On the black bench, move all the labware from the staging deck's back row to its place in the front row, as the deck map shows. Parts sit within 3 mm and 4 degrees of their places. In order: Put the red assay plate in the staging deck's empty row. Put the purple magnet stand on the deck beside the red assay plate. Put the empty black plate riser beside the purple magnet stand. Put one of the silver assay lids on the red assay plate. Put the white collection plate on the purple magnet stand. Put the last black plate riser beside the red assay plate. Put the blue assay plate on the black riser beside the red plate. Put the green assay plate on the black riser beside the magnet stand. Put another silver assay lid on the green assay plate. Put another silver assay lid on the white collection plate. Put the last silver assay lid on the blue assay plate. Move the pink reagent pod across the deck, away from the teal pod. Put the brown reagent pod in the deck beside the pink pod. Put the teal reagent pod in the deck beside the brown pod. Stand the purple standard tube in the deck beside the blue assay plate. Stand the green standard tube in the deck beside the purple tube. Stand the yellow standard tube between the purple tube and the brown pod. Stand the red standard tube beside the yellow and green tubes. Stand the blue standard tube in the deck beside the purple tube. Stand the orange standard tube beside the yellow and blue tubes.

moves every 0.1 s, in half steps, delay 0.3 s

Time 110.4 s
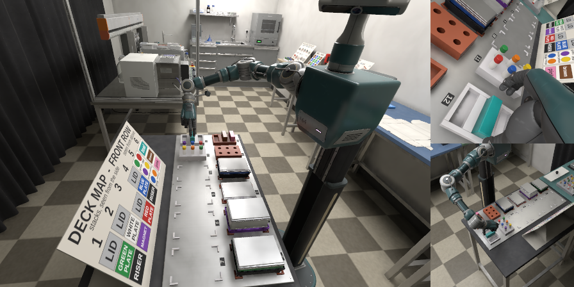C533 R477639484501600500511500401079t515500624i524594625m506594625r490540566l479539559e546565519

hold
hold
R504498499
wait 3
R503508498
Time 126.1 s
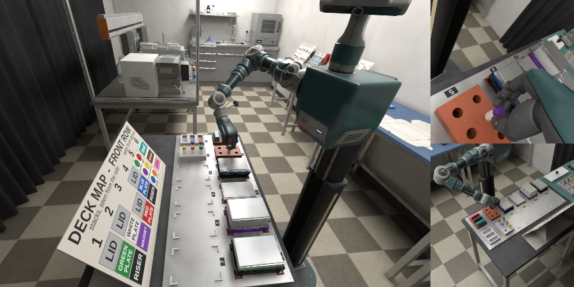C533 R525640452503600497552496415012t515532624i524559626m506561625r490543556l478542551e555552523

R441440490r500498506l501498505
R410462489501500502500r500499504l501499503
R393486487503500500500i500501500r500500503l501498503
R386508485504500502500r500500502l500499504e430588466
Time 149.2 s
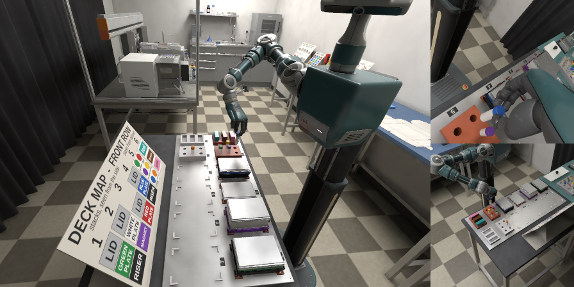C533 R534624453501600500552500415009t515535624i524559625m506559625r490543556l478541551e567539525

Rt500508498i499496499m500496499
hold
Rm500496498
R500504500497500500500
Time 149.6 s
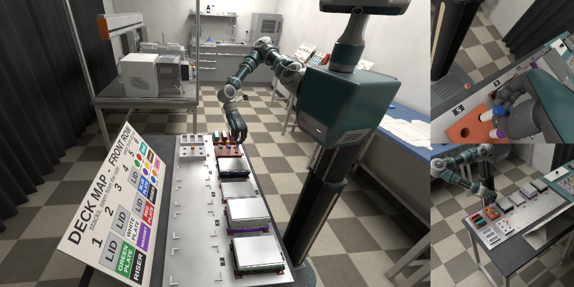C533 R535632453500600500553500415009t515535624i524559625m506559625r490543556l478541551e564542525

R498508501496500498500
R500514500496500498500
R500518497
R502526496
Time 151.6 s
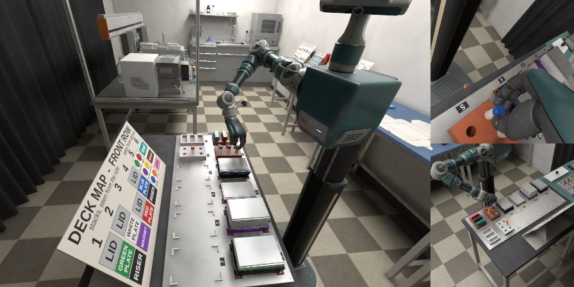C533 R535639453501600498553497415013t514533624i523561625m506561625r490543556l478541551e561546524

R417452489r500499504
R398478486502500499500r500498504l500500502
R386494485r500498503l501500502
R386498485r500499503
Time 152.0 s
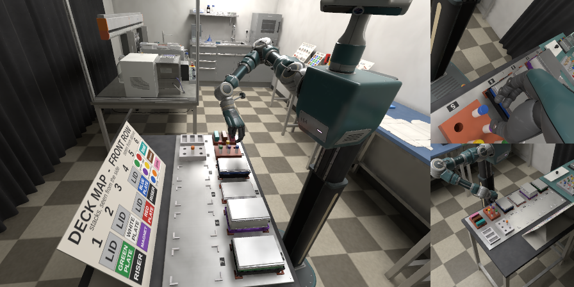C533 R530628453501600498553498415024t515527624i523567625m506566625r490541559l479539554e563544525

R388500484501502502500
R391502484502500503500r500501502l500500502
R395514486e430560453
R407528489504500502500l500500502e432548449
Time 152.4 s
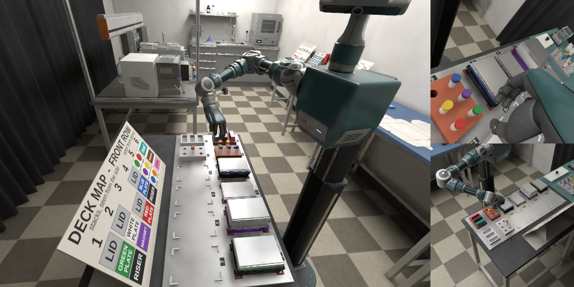C533 R507625450502600498553497415025t515527624i523567625m506566625r490539564l479539557e550559521

R438540493
R472542497
R494528499
hold
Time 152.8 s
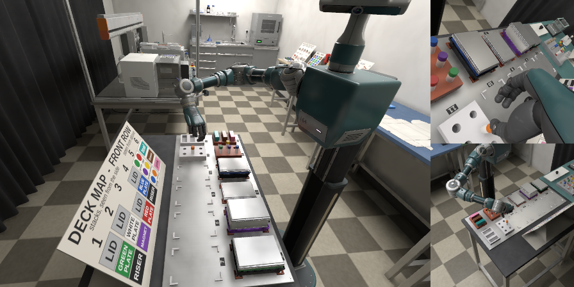C533 R485628448501600499552499415025t515527624i523567625m506566625r490540566l478539559e535572512

R502502499
hold
hold
R503506498498500501500
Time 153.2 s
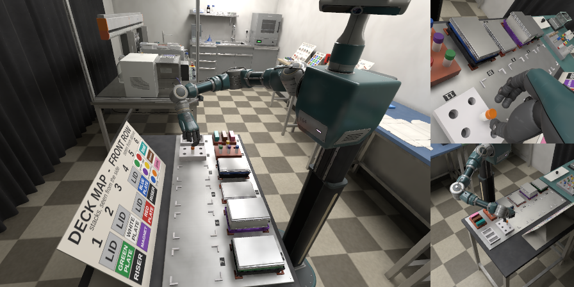C533 R481634447501600500552500415025t515527624i523567625m506566625r490540566l479539560e532575509

R504516499
R504522499
R503522500t500502500i500499500m500498500
R502518499t500507500i500493500m500493500
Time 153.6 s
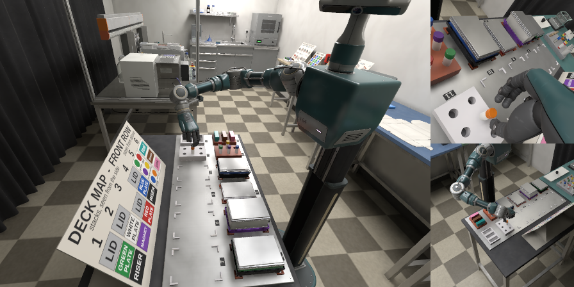C533 R481634447501600500552500415025t515527624i523567625m506566625r490540566l479539560e532575509

R502514499t500503500i500496500m500498500
R503508498t501505499i500499500m500499500r500500499l500500499
Rt500501500i500499500m500499500r500500501l501500500
Rt500502500i500496500m500496500
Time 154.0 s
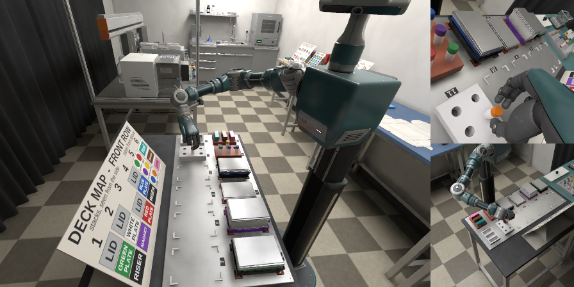C533 R481639447500600499552499415020t515529624i524565625m506564625r490540566l479539560e532577508

Rt500502501r500500501
Rt500503500i500496500m500496500
Ri500500499m500499500r500500499
R502486499t501508497i499498499m500498498r500500498l500500498
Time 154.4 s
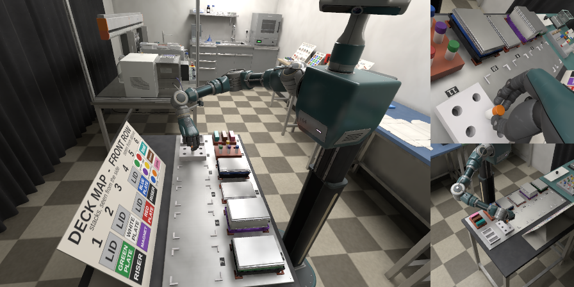C533 R481640447500600499552499415013t515533624i524561625m506561625r490540566l479539560e532577508

R502466499t501513495i499495498m500495497r500500497l500500497
R503436498i499494498r500500497
R509412498i499493498m500494498r500500497l501500497
R527398505r500500497
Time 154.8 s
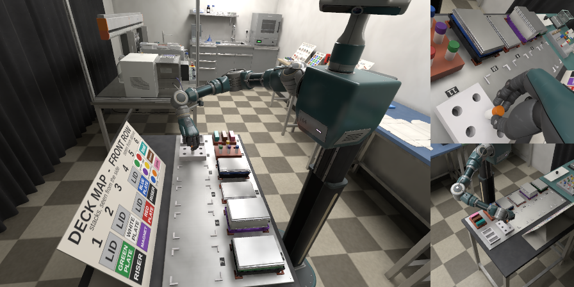C533 R481639447500600500552499415011t515534624i524560625m506560625r490540565l479539559e532577508

R547400511r500500497l501501498
R574418520r500500497l500500498
R594440525
R609464532r500501497l500500498
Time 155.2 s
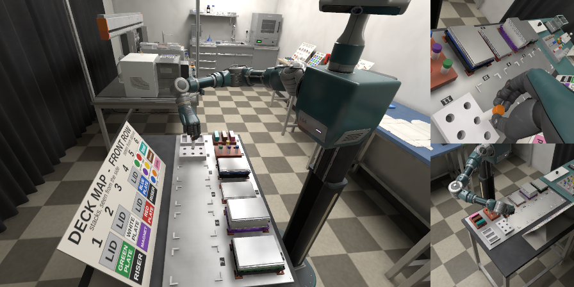C533 R483623448500600500552500415009t515535623i524560625m507559625r491540562l479539555e534571511

R613482533
R614498532
R613510531r499501499l500501499e602412519
R608530530
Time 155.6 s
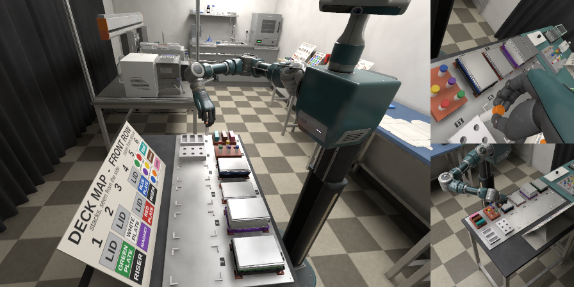C533 R500610453500600500552500415009t515535623i524560625m507559625r491540558l479539553e548558521

R598550527
R573574522r500502499l500501499
R545588513
R521580504
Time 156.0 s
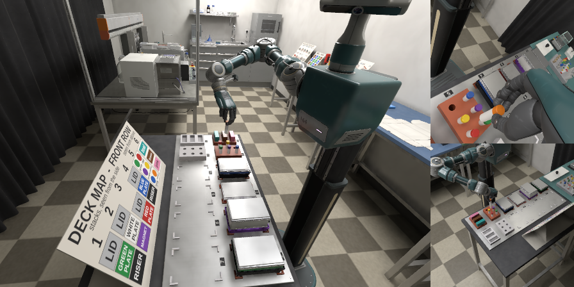C533 R523612460500600500552500415009t515535623i524560625m507559625r490541557l479540552e568540525

R507560499
R502530499
R502510499
hold
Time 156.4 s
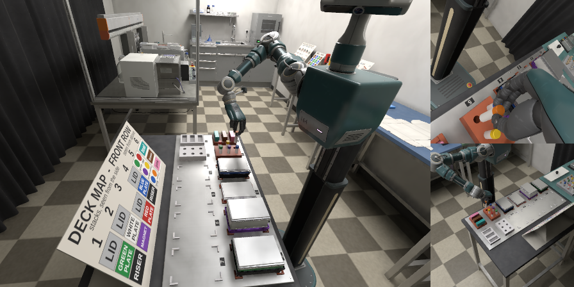C533 R534628463501600499552499415009t515535623i524560625m507559625r490543556l478541551e571537525

hold
R499502498496500498500
R497508500492500496500
R499514498493500495500
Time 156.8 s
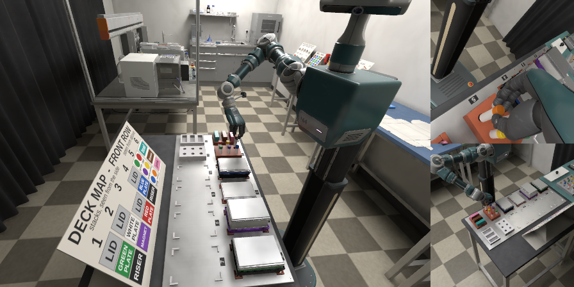C533 R534632464501600499552499415009t515535623i524560625m507559625r490543556l478541551e569538525

R502520499
R503526498
R502528499
R502524499
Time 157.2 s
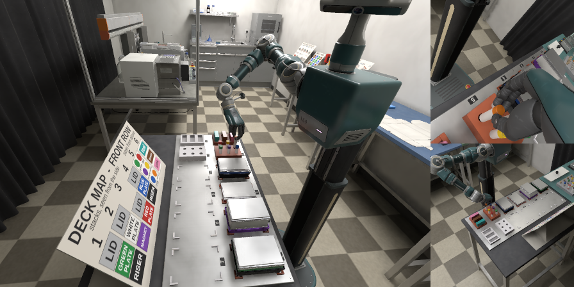C533 R533634464503600495552495415009t515535623i524560625m507559625r490543556l478541551e568540525

R502518499
hold
hold
hold
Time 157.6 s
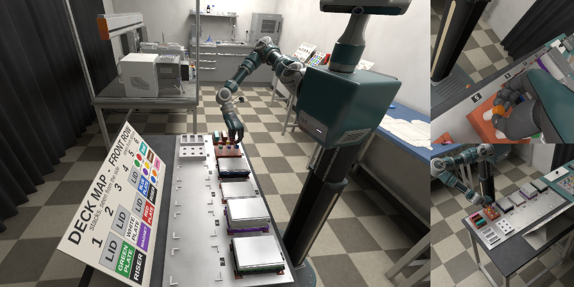C533 R533639464503600495552494415009t515535623i524560625m507559625r490543556l478541551e565543525

Rt500508498i499495499m499495498
R502498499t500503499i500498499m500498499
Rt500499500i500501500m500501500
R500494497t500499500i500502500
R502476496t500499500i500502500m500502500
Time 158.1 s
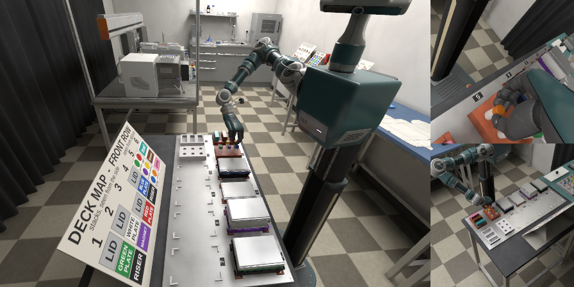C533 R534640464503600495552494415009t515535623i524560625m506559625r490543556l478541551e565543525

R502452499t500498500i500503500m500503500
R502426503t500496500i500504500m500504500
R502406509t500498500i500502500r500499502l500499501
R500398520t500492500i500507500m500508500r500498504l500499503
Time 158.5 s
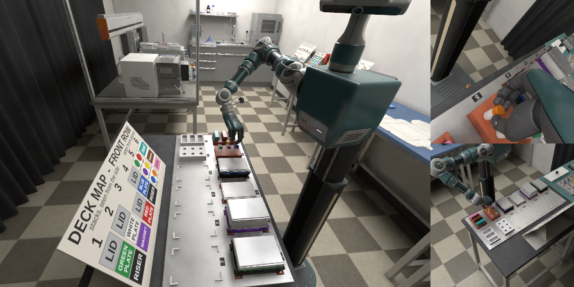C533 R533638463503600495552494415013t515533624i524562625m506561625r490543556l478541551e566542525

R498400532t500487500i500512500m500512500r500499503l501498506
R496412549t500486500i500513500m500513500r500499506
R494428563
R494452561r500499505l500500502
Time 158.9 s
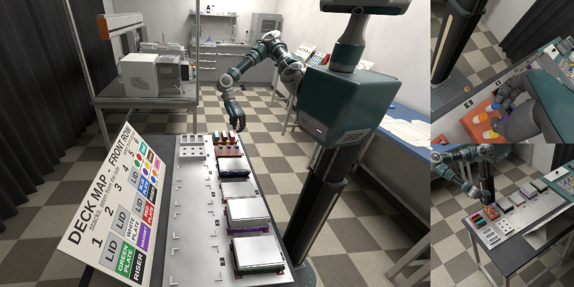C533 R533621466503600496552495415022t515529624i524566625m506566625r490542558l478541552e575534525

R494472548500500500500r500500502l500500502
R497488525r500500502
Rl500500502
hold
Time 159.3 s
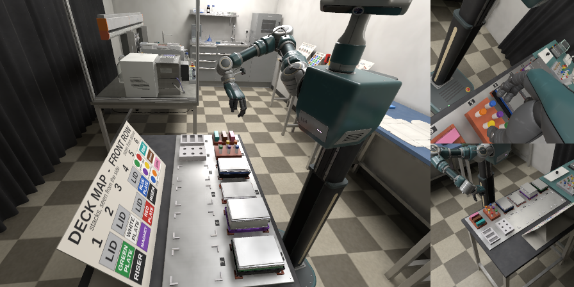C533 R532606478503600495552495415048t515515624i524579625m506579625r490540564l479539557e585528523

hold
hold
hold
R499500498
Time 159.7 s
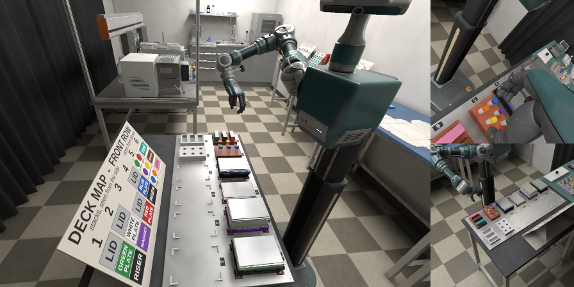C533 R532604481503600495552495415049t515515624i524579625m506579625r490540566l478539560e586527523

hold
R500500497
hold
hold
R502500499
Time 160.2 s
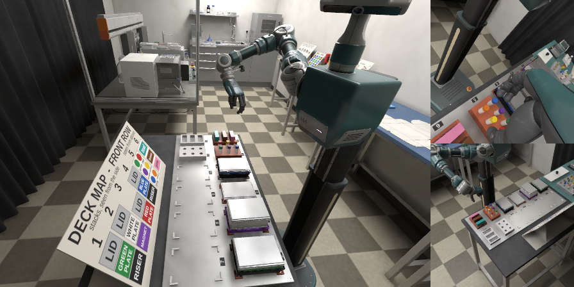C533 R531604481503600495552495415049t515515624i524579625m506579625r490540566l478539560e585528523

hold
hold
hold
hold
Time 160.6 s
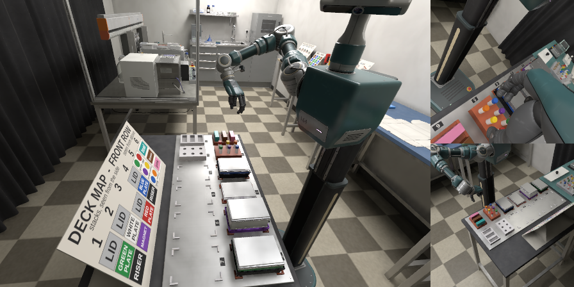C533 R531604481503600495552495415049t515515624i524579625m506579625r490540566l478539560e585528523

hold
hold
hold
hold
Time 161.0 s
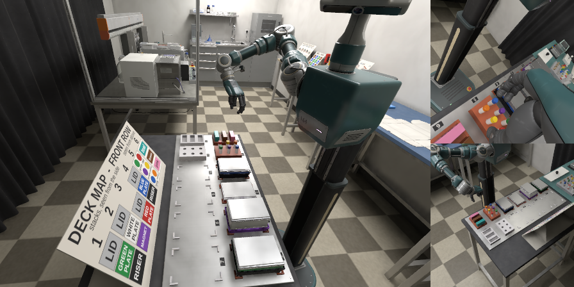C533 R531604481503600495552495415049t515515624i524579625m506579625r490540566l478539560e586528523

done
